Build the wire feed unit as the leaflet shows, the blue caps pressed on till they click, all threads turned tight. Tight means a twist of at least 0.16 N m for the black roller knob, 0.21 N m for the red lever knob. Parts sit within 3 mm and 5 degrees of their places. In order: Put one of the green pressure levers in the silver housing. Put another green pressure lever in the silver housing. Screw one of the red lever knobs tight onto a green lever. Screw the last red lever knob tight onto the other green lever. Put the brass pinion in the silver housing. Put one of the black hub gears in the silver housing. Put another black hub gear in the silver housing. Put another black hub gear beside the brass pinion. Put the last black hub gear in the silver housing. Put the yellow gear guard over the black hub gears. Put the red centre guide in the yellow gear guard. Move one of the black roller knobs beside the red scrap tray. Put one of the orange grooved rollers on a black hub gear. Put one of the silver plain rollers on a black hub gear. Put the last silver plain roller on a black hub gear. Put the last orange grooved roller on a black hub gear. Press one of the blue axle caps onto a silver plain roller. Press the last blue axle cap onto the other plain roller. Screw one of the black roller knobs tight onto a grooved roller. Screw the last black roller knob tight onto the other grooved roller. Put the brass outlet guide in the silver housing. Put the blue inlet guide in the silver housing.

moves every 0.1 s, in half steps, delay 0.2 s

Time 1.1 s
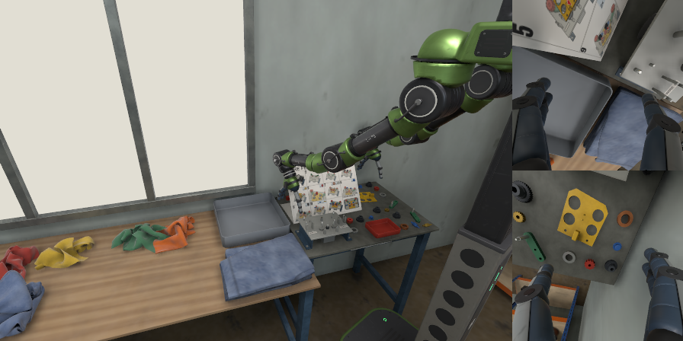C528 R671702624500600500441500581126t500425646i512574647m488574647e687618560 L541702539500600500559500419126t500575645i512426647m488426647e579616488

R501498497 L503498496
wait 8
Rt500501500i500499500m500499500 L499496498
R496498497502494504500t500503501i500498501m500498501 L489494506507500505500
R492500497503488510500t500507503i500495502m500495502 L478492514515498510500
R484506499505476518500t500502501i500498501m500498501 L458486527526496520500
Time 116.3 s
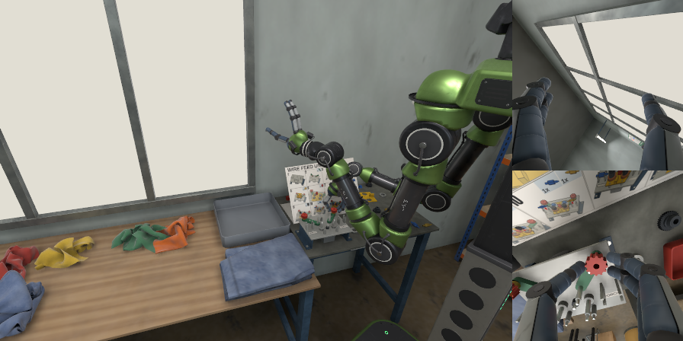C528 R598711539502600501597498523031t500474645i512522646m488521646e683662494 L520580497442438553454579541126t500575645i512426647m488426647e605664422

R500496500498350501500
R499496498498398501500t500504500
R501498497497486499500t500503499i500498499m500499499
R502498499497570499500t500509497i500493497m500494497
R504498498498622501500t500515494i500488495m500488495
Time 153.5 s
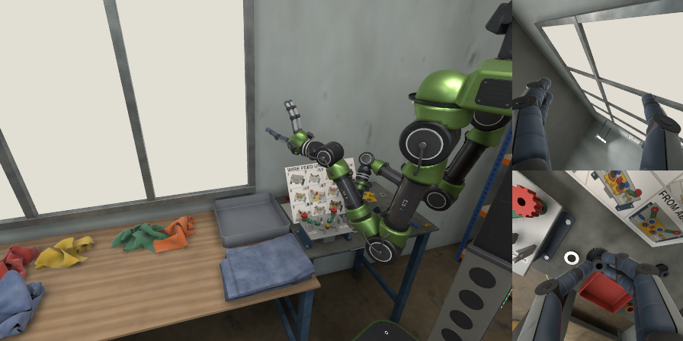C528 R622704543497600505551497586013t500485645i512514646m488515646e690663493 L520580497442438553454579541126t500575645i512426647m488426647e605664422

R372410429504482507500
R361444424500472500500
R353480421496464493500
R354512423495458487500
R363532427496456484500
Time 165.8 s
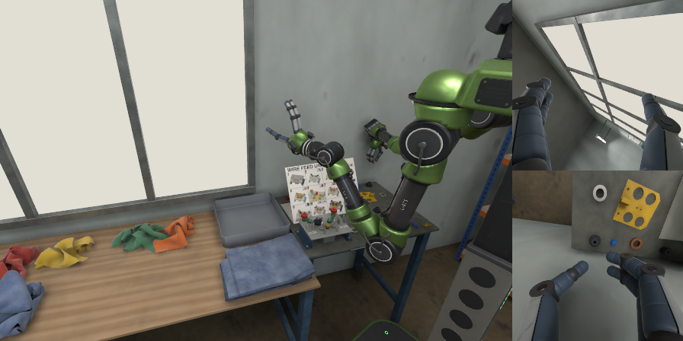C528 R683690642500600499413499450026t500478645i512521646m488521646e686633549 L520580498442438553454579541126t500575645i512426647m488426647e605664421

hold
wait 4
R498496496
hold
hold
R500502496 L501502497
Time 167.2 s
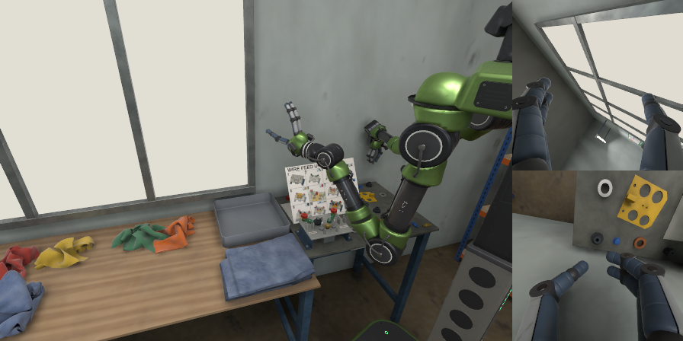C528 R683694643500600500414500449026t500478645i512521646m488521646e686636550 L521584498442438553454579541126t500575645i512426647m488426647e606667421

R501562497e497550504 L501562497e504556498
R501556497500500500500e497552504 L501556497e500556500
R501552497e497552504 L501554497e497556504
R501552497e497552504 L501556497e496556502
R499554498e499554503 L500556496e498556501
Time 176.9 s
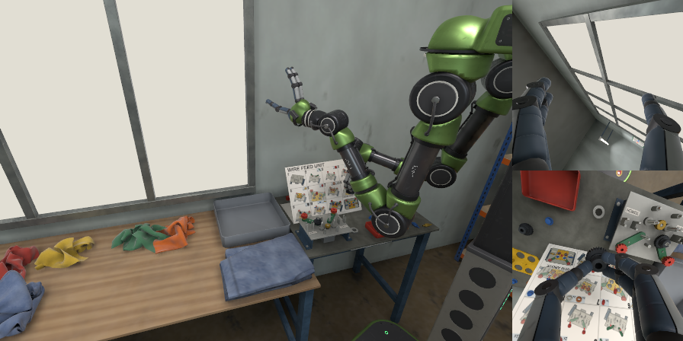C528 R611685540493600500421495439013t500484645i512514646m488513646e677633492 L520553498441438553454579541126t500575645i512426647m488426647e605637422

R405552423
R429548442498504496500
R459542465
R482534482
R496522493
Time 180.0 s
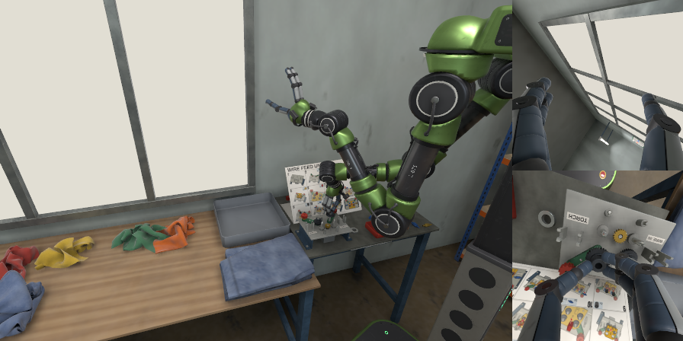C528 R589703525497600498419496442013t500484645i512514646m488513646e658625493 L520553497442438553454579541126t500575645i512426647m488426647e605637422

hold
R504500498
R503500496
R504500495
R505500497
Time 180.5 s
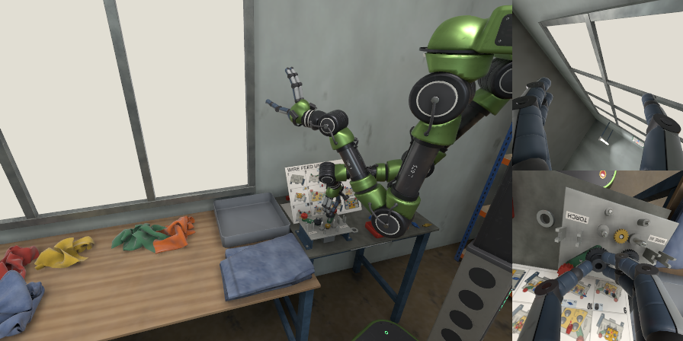C528 R589704525497600498419496442013t500484645i512514646m488513646e657625493 L520553497442438553454579541126t500575645i512426647m488426647e605637422

R506500499
R505500502
R504500503
R504502503t500508497i500491496m500490496
R503504501
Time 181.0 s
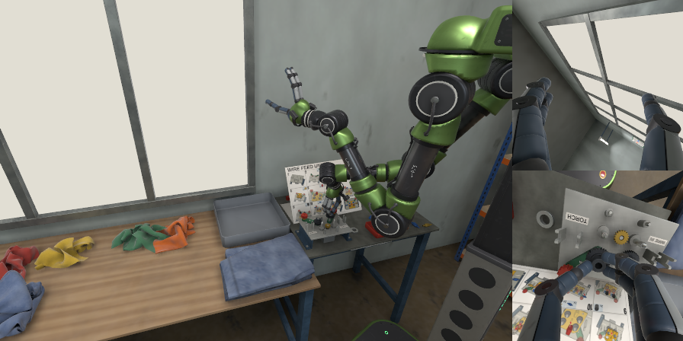C528 R589704525497600498419496441013t500484645i512514647m488514646e658626493 L520553497441438553454579541126t500575645i512426647m488426647e605637422

R503508501
R502510499
R504512498
R504512498
R504512500
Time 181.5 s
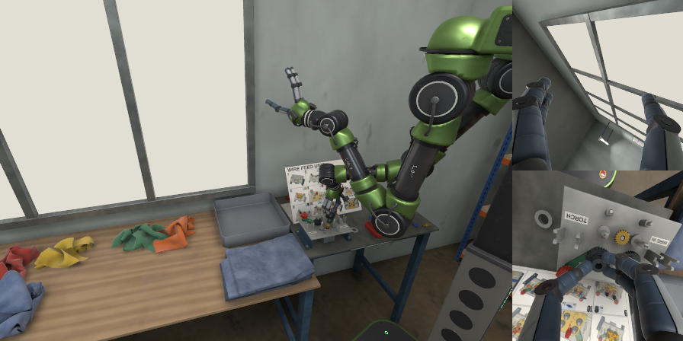C528 R589706525497600498419496441013t500484645i512514646m488514646e657625493 L520553497441438553454579541126t500575645i512426647m488426647e605637422

R504512500
R504512500
R504512500
R504512500
R504512500498500501500
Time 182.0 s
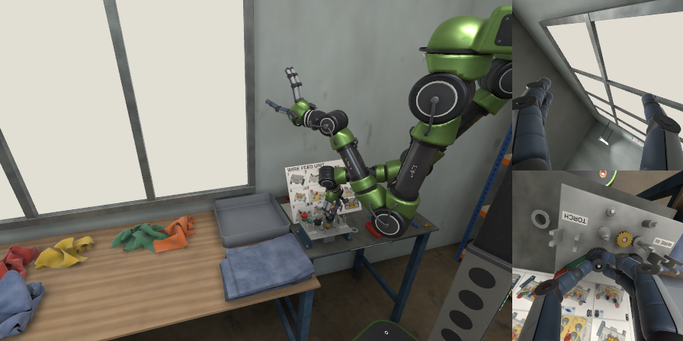C528 R589709525497600498419496441013t500484645i512514646m488514646e656624493 L520553497441438553454579541126t500575645i512426647m488426647e605637422

R504510500
hold
hold
hold
hold
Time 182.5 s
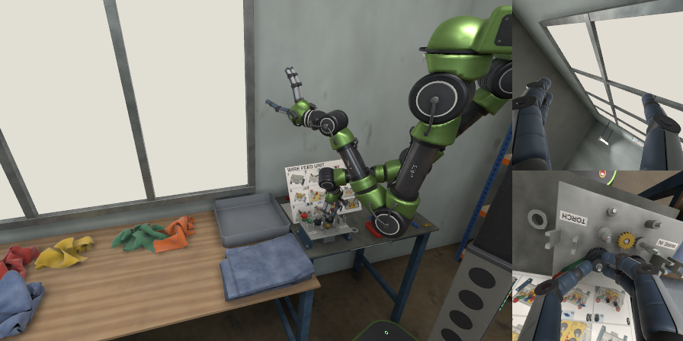C528 R589711525496600497419495441013t500484645i512514646m488514646e655624493 L520553497441438553454579541126t500575645i512426647m488426647e605637422

R504500500t500504499i500495498m500495498
Rt500501500i500499500m500499500
Rt500498500i500502500m500502500
R503496501t500497500i500503500m500503500
R502478499t500496500i500503500m500504500
R506456503t500495500i500505500m500506500
R529434516
R560426536502500499500m500503500
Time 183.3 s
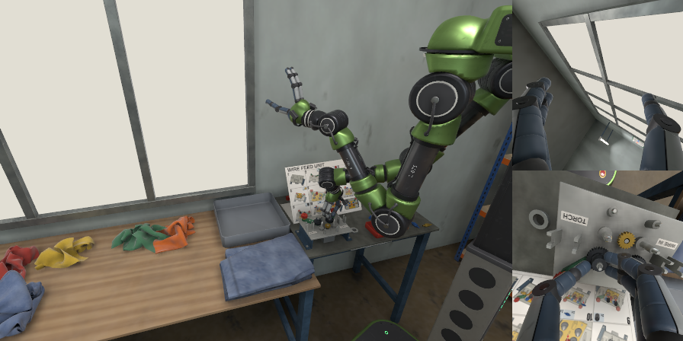C528 R589708525496600497419495442022t500480645i512519647m488519647e656625493 L520553497442438553454579541126t500575645i512426647m488426647e605637422

R598450557
R623482575
R639512585501500497500
R644528589i500499500m500499500
R646532588503500496500
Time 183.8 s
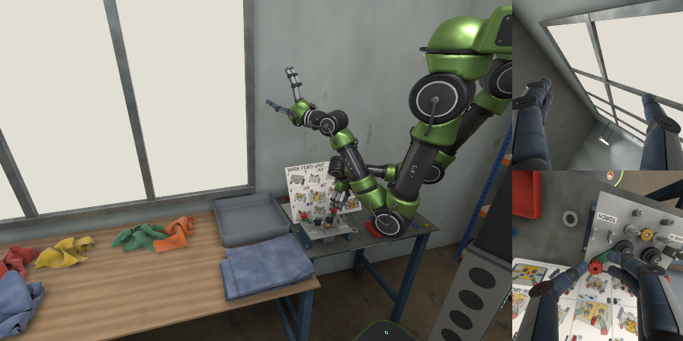C528 R607700535497600497419496441027t500478645i512521647m488522647e673632493 L520553497442438553454579541126t500575645i512426647m488426647e605637422

R645534587
R645534587
R645534587504500498500
R644534589
R643534588504498498500
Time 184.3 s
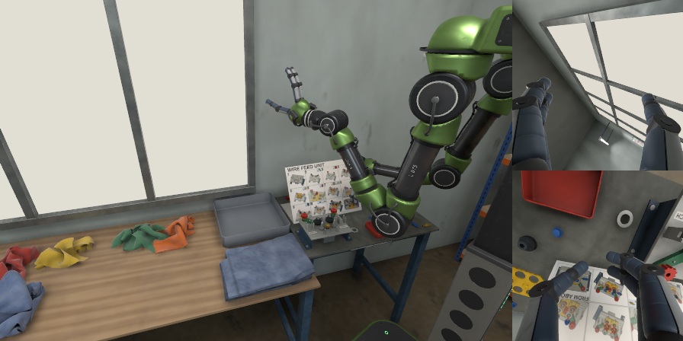C528 R635707552498600498419497442026t500478645i512521647m488521646e689636490 L520553497442438553454579541126t500575645i512426647m488426647e605637422

R638534586
R629534579503500496500
R606536564t500503499i500497499m500497499
R580538549t500499500i500499500m500500501
R549536529504500498500t500502499i500498499m500498499
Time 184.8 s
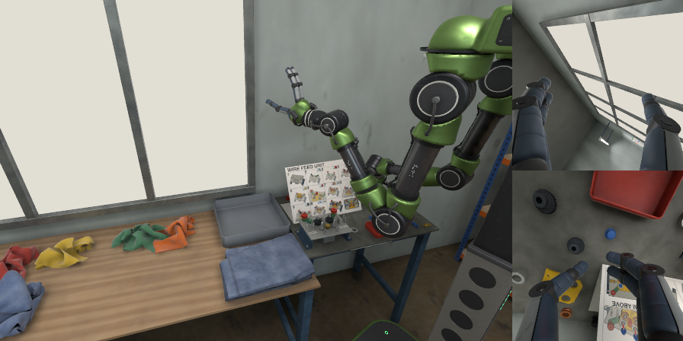C528 R662714568499600498419498441025t500478645i512520646m488520646e695637489 L520553498442438553454579541126t500575645i512426647m488426647e605637422

R525532514t500500501i500501501m500501501
R509522504
hold
hold
hold
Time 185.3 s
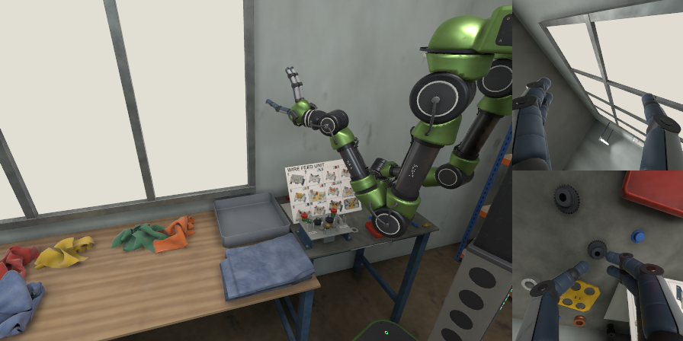C528 R668720572500600499419499441025t500479646i512520647m488521647e695636491 L520553498442438553454579541126t500575645i512426647m488426647e605637422

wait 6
R501498497
hold
hold
hold
R501518497
R501538497
R501550497
R501548497
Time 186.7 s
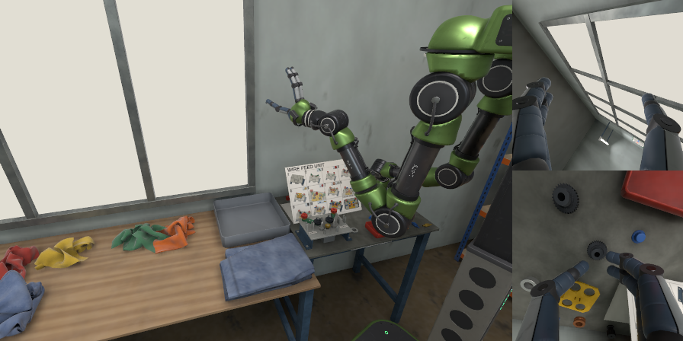C528 R668722571500600500419500441025t500479646i512520647m488521647e695636491 L520553498442438553454579541126t500575645i512426647m488426647e605637422

R501538497
R501528497t500505500i500495500m500494500
Ri500494500
R502506499502502499500t500501500i500494500m500493500
R502502499t500501499i500498499m500498499
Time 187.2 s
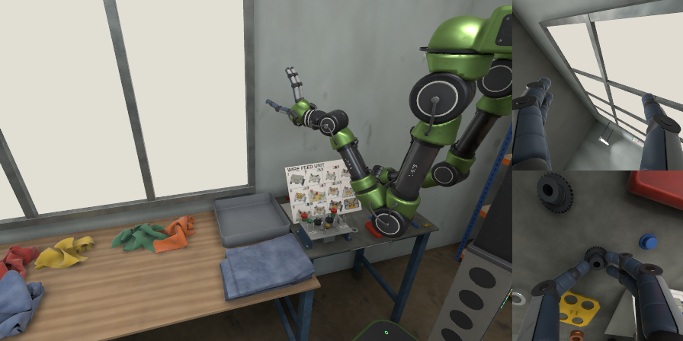C528 R668730571500600500419500441018t500482646i512517647m488517647e693636494 L520553498442438553454579541126t500575645i512426647m488426647e605637422

R502500499500500500500t500505498i500497498m500496498
Rt500509497i500494497m500495497
hold
Rt500507498
Rt500506498
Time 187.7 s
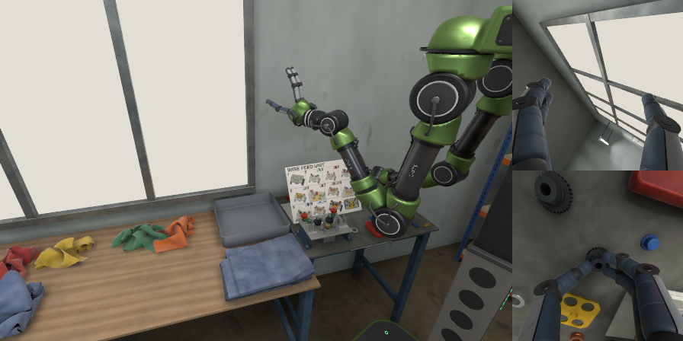C528 R668731571500600500419500441014t500484645i512515646m488514646e693636494 L520553498442438553454579541126t500575645i512426647m488426647e605637422

hold
hold
R495476491
R486452482500498500500
R460424458500496500500
R435406432501492502500
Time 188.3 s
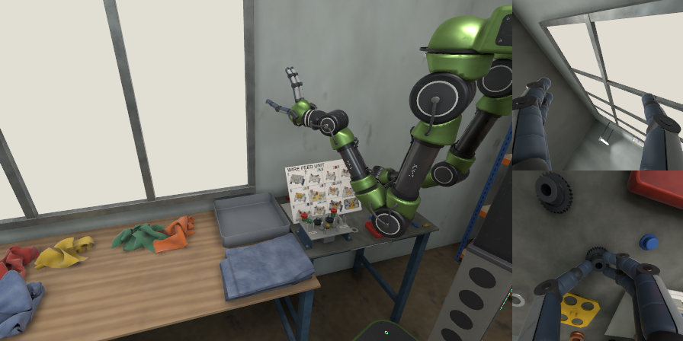C528 R667728571500600500419500441014t500484645i512515646m488514646e694636493 L520553498442438553454579541126t500575645i512426647m488426647e605637422

R413398408501490502500t500507498i500493498m500495499
R402396395499490503500t500508497i500492497m500494498
R395400390498490501500t500509497i500491497m500493498
R391406390496490502500
R383414392496488502500
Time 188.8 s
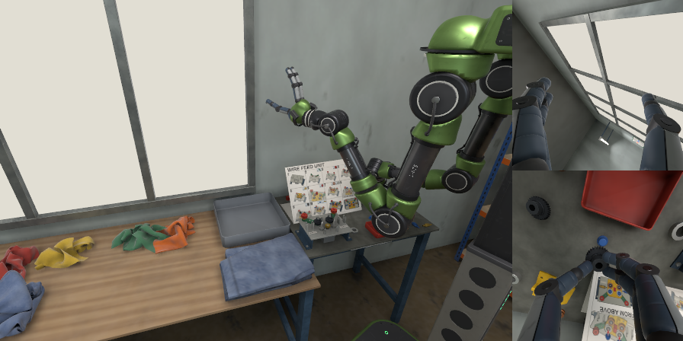C528 R651709555499600501423500437013t500485645i512515646m488514646e698637484 L520553497442438553454579541126t500575645i512426647m488426647e605637422

R375424391496488502500
R367436393496488502500
R359450395496488502500
R353466401496488502500
R346480405496488502500
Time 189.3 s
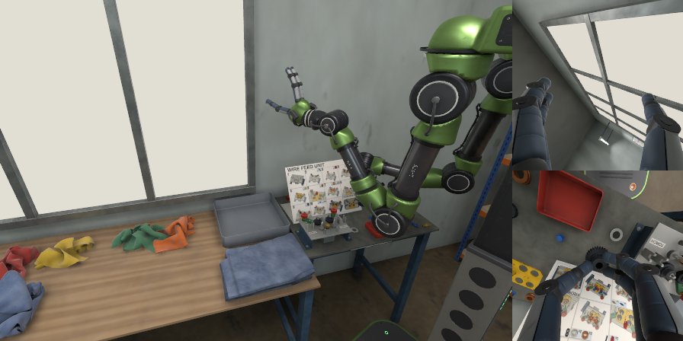C528 R626695535499600500428499431013t500485645i512515646m488513646e692636485 L520553498442438553454579541126t500575645i512426647m488426647e605637422

R342494409496488502500
R339502413496488502500
R342510418496490502500
R352512424497490504500
R380518439497492504500
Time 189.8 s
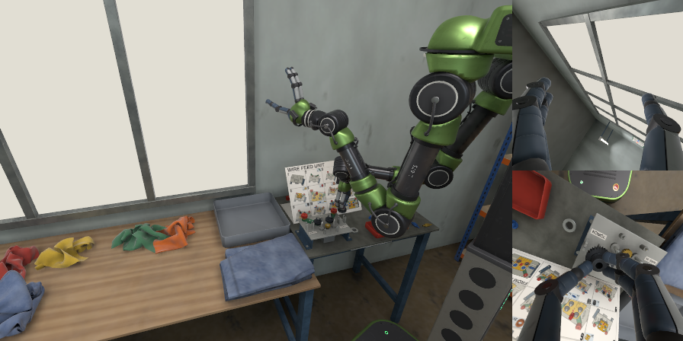C528 R594694518499600498434498425013t500485645i512515646m488513646e668631488 L520553498441438553454579541126t500575645i512426647m488426647e605637422

R413522455
R452526473499496503500
R477526487
R495518494
hold
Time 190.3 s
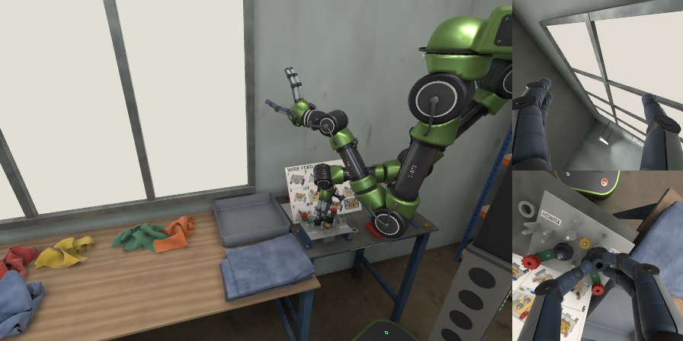C528 R576698510498600497437497422013t500485645i512515646m488513646e650622487 L520553497441438553454579541126t500575645i512426647m488426647e605637422

R502502499
hold
hold
hold
hold
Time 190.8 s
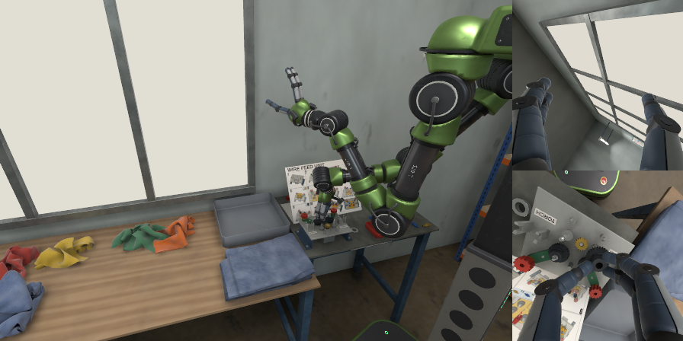C528 R576700510497600497437496422013t500485645i512515646m488513646e649621487 L520553497442438553454579541126t500575645i512426647m488426647e605637422

hold
hold
hold
R504498500
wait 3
R503496501
R505498504
R505498506497500499500
R505502506
R505502504
R504504503
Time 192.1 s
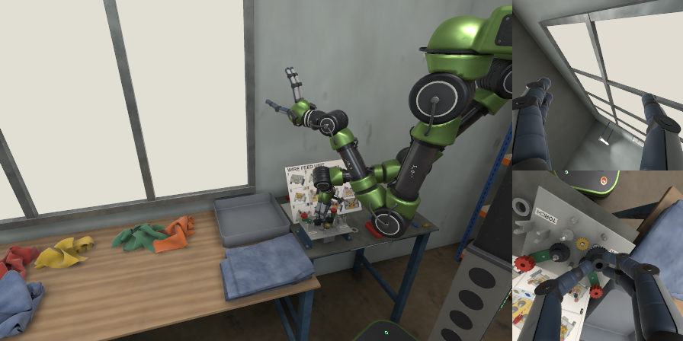C528 R576700511497600497437496422013t500485645i512515646m488513646e650621487 L520553497442438553454579541126t500575645i512426647m488426647e605637422

R503506501
R503510501
R504510498
R504510498
R504510498
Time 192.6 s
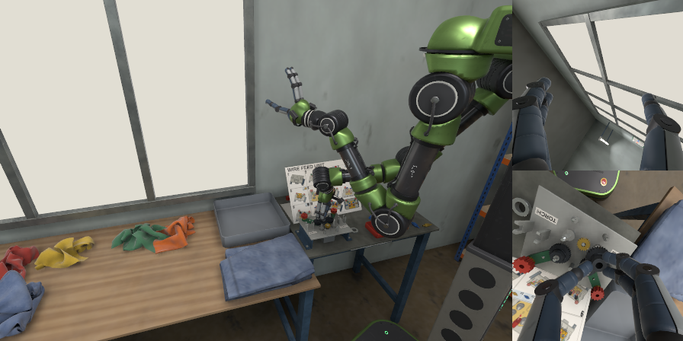C528 R576702511498600496437495422013t500485645i512515646m488513646e649621488 L520553497442438553454579541126t500575645i512426647m488426647e605637422

R503508501
R501504502
hold
R502500499
R505500497
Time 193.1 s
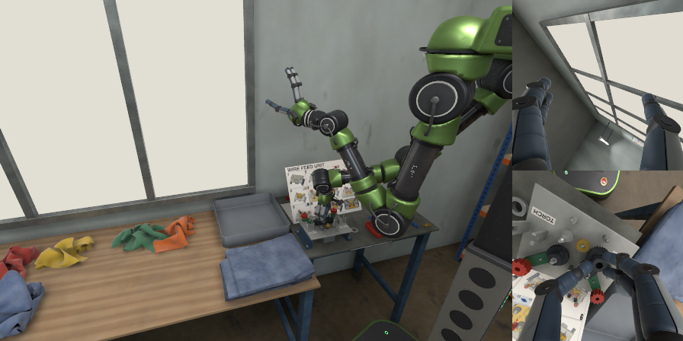C528 R576704511498600496437495422013t500485645i512515646m488513646e648620488 L520553497442438553454579541126t500575645i512426647m488426647e605637422

hold
R506500499
hold
R505502502
R504502503
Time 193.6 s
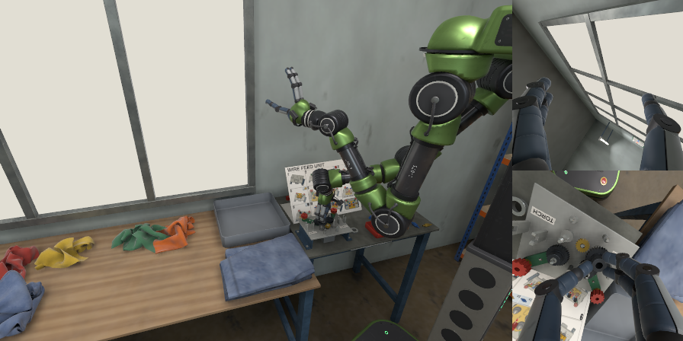C528 R576704511497600496437495422013t500485645i512515646m488513646e649621488 L520553497442438553454579541126t500575645i512426647m488426647e605637422

R503506501
R503510501
R504514498
R504516498
R503498501
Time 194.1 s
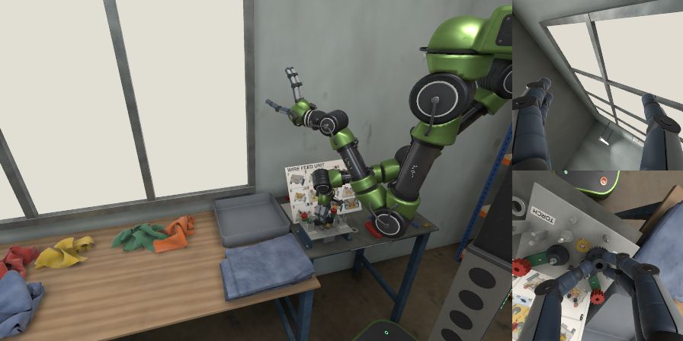C528 R576704511497600496437495422012t500485645i512515646m488513646e648620488 L520553497442438553454579541126t500575645i512426647m488426647e605637422

hold
R503498501
hold
hold
hold
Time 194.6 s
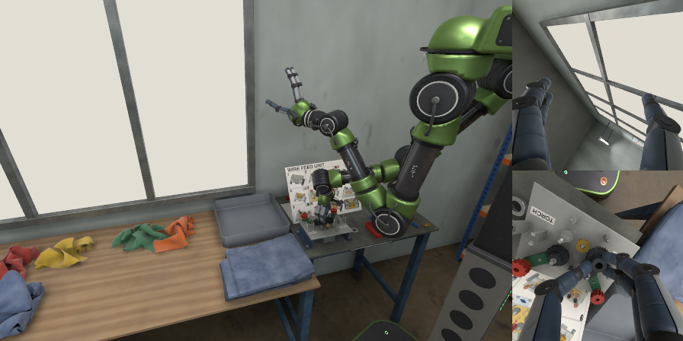C528 R576704511498600496437495422012t500485645i512515646m488513646e648620488 L520553497441438553454579541126t500575645i512426647m488426647e605637422

hold
hold
hold
R504498498
hold
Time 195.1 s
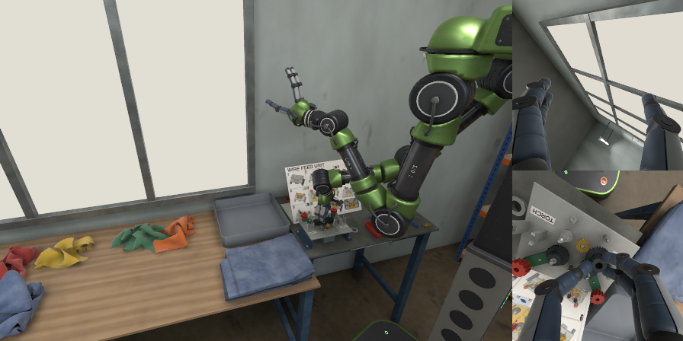C528 R576704511498600496437495422012t500485645i512515646m488513646e648620488 L520553497442438553454579541126t500575645i512426647m488426647e605637422

hold
R505500497
R506500499
hold
R504500503
R502500504
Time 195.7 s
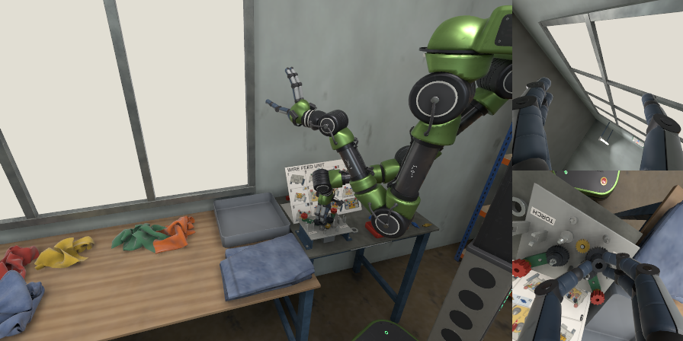C528 R577704511497600496437495422012t500485645i512515646m488513646e649621488 L520553497442438553454579541126t500575645i512426647m488426647e605637422

R499500503
R500500500
R499500498
R501498497
R503500496
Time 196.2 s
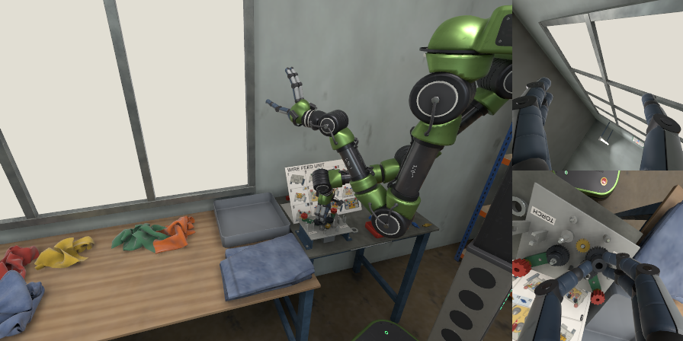C528 R576704511498600496437495422012t500485645i512515646m488513646e648620488 L520553497442438553454579541126t500575645i512426647m488426647e605637422

hold
R504500500
hold
hold
hold
hold
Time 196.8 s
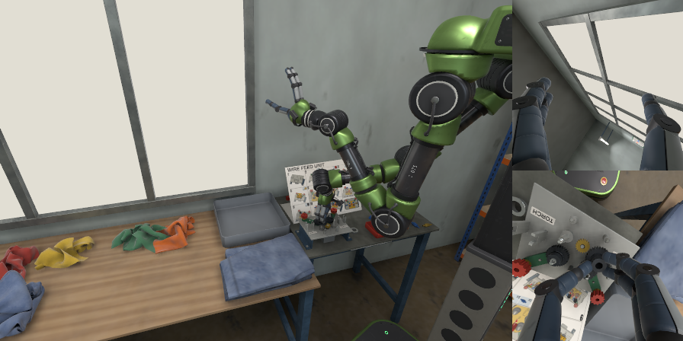C528 R576704511498600496437495422012t500485645i512515646m488513646e648620488 L520553497442438553454579541126t500575645i512426647m488426647e605637422

R503502501
R502506499
R504510498
R504514498
R504518500
R504522500
R503498501
hold
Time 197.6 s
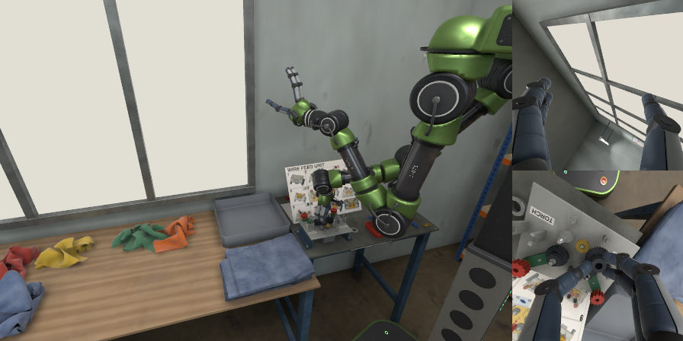C528 R576704511497600496437495422012t500485645i512515646m488512646e647620488 L520553497442438553454579541126t500575645i512426647m488426647e605637422

hold
hold
hold
hold
R504494498
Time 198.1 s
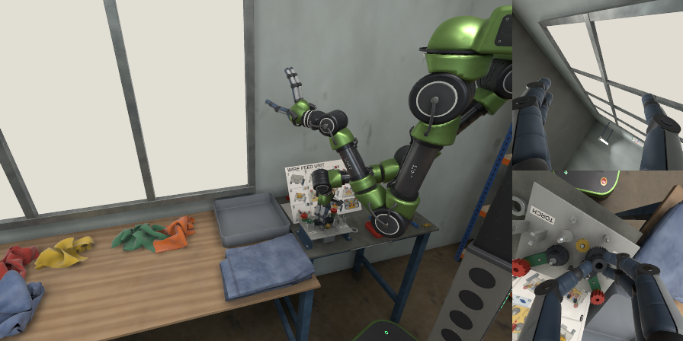C528 R576704511498600496437495422012t500485645i512515646m488513646e648620488 L520553498441438553454579541126t500575645i512426647m488426647e605637422

R504490498
R504488498
hold
hold
hold
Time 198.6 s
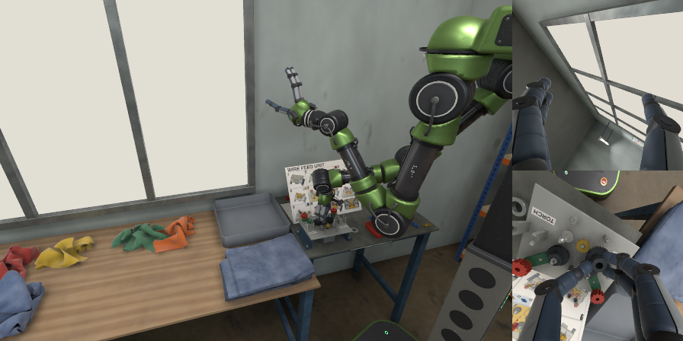C528 R577703511498600496437496422012t500485645i512516646m488513646e649621488 L520553497441438553454579541126t500575645i512426647m488426647e605637422

hold
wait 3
R500500500503500501500
hold
R502502499
R502504499
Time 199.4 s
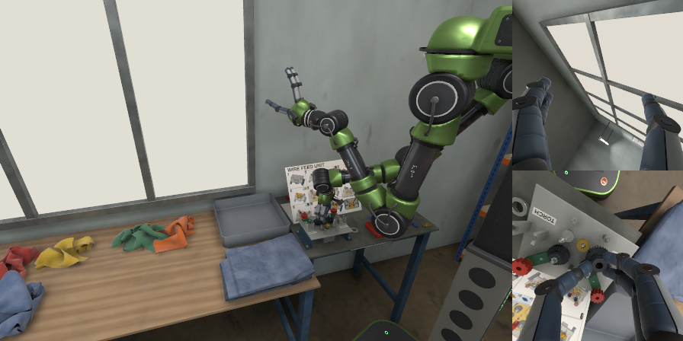C528 R576703511498600497437496422012t500485645i512516646m488513646e649621488 L520553497442438553454579541126t500575645i512426647m488426647e605637422

R504508498
R502510499
R504512498
R504514500
R504514500
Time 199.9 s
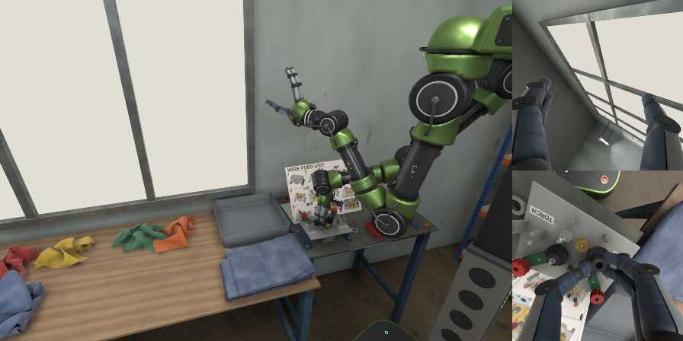C528 R576705511497600497437496422012t500485645i512515646m488513646e648620488 L520553497441438553454579541126t500575645i512426647m488426647e605637422

R504514498
R504512498
R504512498
R504512498
R504514500
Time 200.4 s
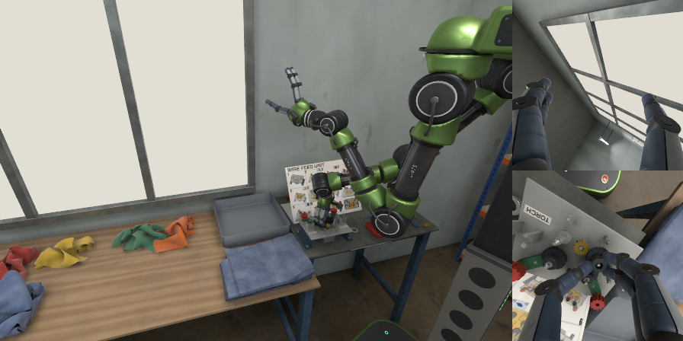C528 R576708511497600497437496422012t500485645i512515646m488513646e646619488 L520553497441438553454579541126t500575645i512426647m488426647e605637422

R504514500
R504512498
hold
hold
hold
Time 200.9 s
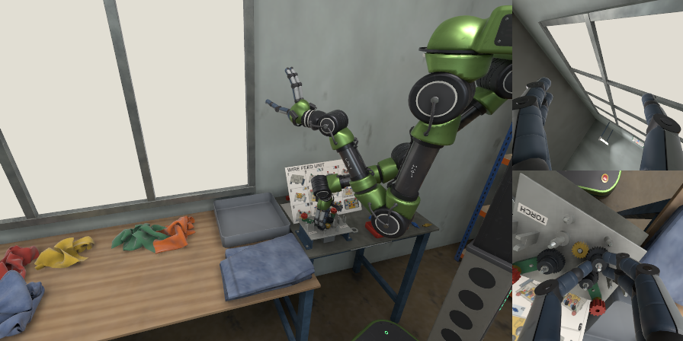C528 R576711511497600497437496422012t500485645i512515646m488513646e644618488 L520553497441438553454579541126t500575645i512426647m488426647e605637422

hold
Rt500504499i500496499m500497499
R504498498500502500500t500499500i500499500m500499500
Rt500499500i500502500m500502500
R503496501500500500500t500498500i500503500m500503500
R503482501t500497500i500504500m500505500
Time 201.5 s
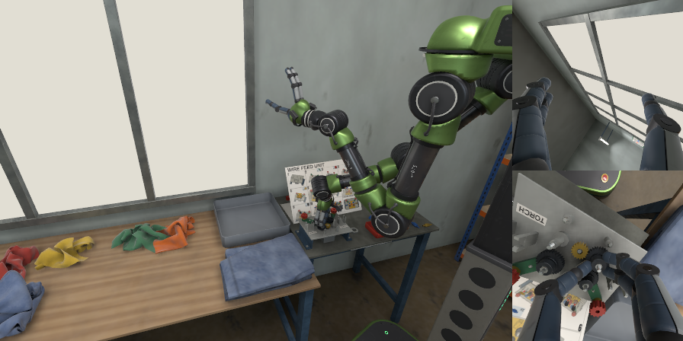C528 R576711511497600497437496423015t500483645i512516647m488513646e644617488 L520553497442438553454579541126t500575645i512426647m488426647e605637422

R505462502t500495500i500505500m500507500
R523436509t500496500i500503500
R546422519i500502500
R589438537
R625466554
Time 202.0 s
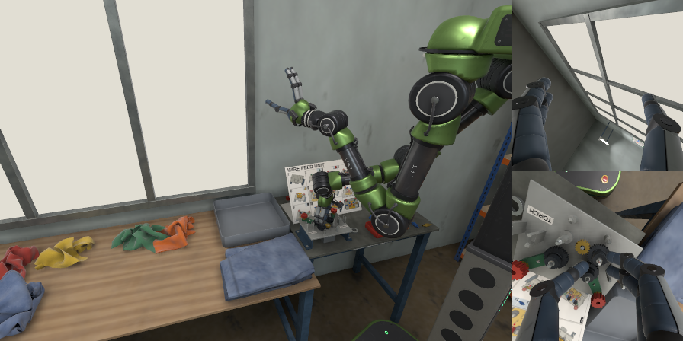C528 R578703512497600497437496422026t500478645i512521647m488521646e651622488 L520553497442438553454579541126t500575645i512426647m488426647e605637422

R652498567
R665514574502500499500
R668524575
R668526575504500498500
R667526573
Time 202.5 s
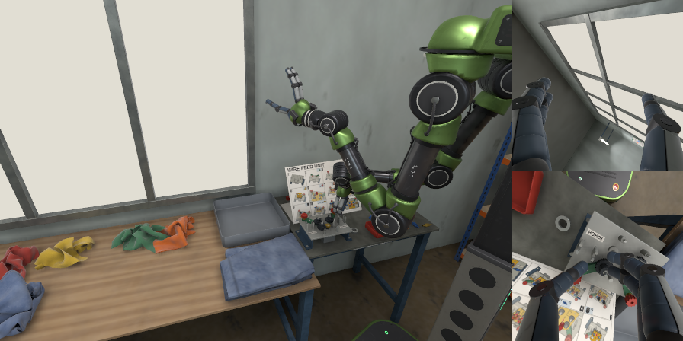C528 R606701523497600497437496422027t500478645i512521647m488521646e679634487 L520553497442438553454579541126t500575645i512426647m488426647e605637422

R666526571
R666526571503500496500
R666528571i500499500
R664528572
R664528572504500498500
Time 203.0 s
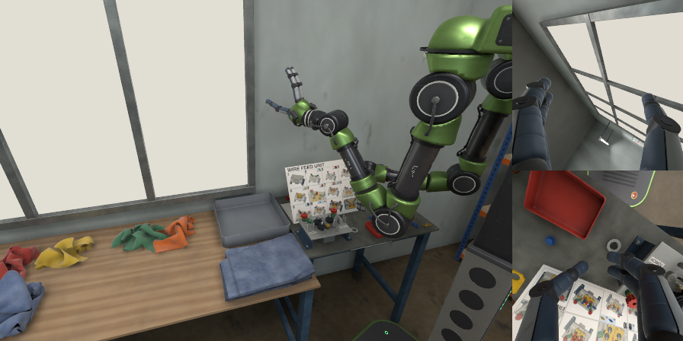C528 R639706537498600498437497422027t500478645i512521647m488521646e702637480 L520553497442438553454579541126t500575645i512426647m488426647e605637422

R664526572
R664526572
R661526569504500498500
R652528567
R628532555505500497500t500501500m500499500
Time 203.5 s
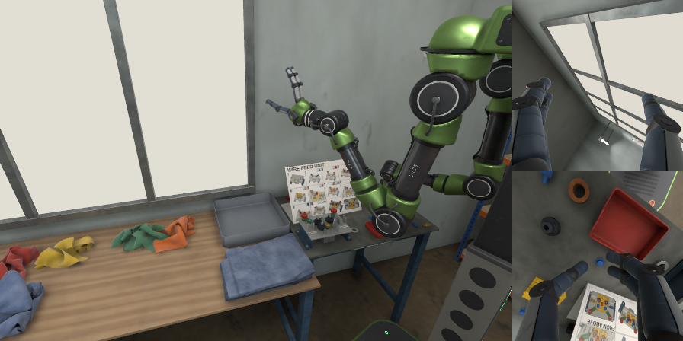C528 R668711549498600498437498422026t500478645i512520647m488521646e709636471 L520553498442438553454579541126t500575645i512426647m488426647e605637422

R599536543
R563536526
R532532515
R513522504
hold
